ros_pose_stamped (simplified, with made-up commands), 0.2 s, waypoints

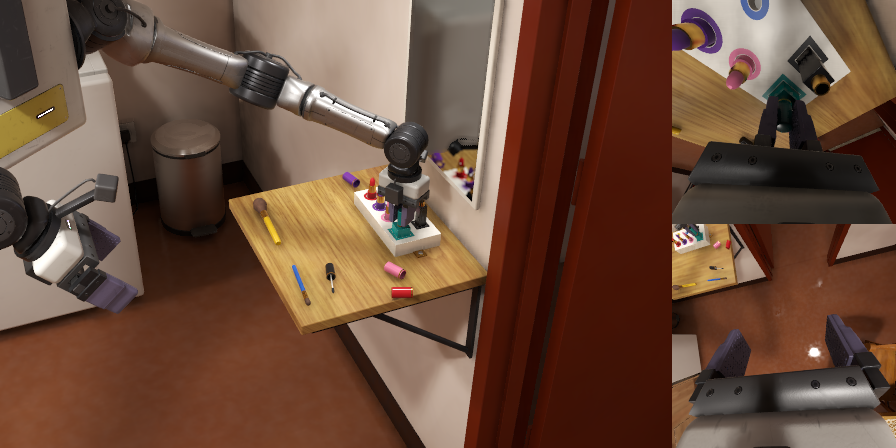R 505 -226 1319, 38 56 -74, 80 -59 -4, 94. L 500 581 916, 0 0 -100, 100 -7 0, 18. Base. Camera 1188 -824 2016, -42 69 -58, 85 52 1
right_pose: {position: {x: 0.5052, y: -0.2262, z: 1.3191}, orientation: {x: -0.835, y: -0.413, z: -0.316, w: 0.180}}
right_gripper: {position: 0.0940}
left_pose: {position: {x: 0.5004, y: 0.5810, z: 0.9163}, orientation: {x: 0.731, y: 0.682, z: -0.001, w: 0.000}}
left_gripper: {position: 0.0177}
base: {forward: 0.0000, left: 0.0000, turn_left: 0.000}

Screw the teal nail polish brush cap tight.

right_pose: {position: {x: 0.5052, y: -0.2261, z: 1.3192}, orientation: {x: -0.835, y: -0.413, z: -0.316, w: 0.180}}
left_pose: {position: {x: 0.5005, y: 0.5814, z: 0.9162}, orientation: {x: 0.734, y: 0.679, z: -0.001, w: 0.000}}
left_gripper: {position: 0.0306}
